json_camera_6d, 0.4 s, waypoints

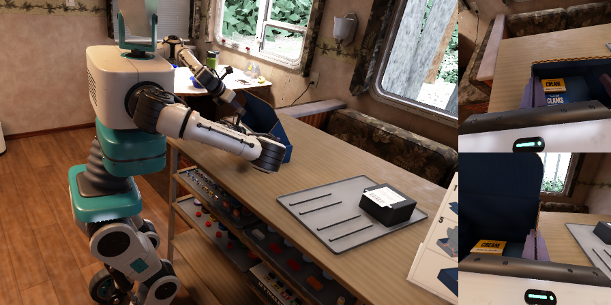R 179 -49 1286, 82 8 56, 46 49 -74, 2. L 60 -172 1419, 59 42 69, 57 39 -72, 2. Base. Camera 628, 11 -89 -45
{"right": {"position": [0.179, -0.049, 1.286], "rotation": [0.330, -0.870, -0.365, 0.461, 0.487, -0.742], "gripper": 0.002}, "left": {"position": [0.060, -0.172, 1.419], "rotation": [0.575, -0.818, 0.013, 0.570, 0.390, -0.723], "gripper": 0.002}, "base": [0.000, 0.000, 0.000]}

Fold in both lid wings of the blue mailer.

{"right": {"position": [0.178, -0.039, 1.288], "rotation": [0.246, -0.882, -0.403, 0.481, 0.472, -0.739], "gripper": 0.003}, "left": {"position": [0.054, -0.163, 1.420], "rotation": [0.525, -0.848, -0.069, 0.552, 0.401, -0.731], "gripper": 0.003}, "base": [0.000, 0.000, 0.000]}
